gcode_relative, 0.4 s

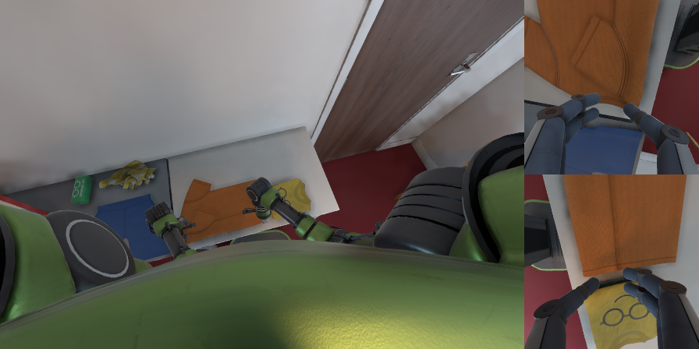R 278 -25 99, 18 3 -98, 97 14 18, 32, tips 0 -25 145, 12 24 146, -12 24 146. L 226 337 99, 17 2 -99, -98 -14 -17, 32, tips 0 25 145, 12 -24 146, -12 -24 146. Base. Camera 87 -6 1045, 36 -4 -93, -12 -99 0

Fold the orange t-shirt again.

T1 G91 G1 X1.4 Y0.2 Z0.6 A0.1 B0.2 C0.0 S31.9
T2 G91 G1 X1.9 Y-0.2 Z0.3 A0.0 B0.0 C0.0 S32.0
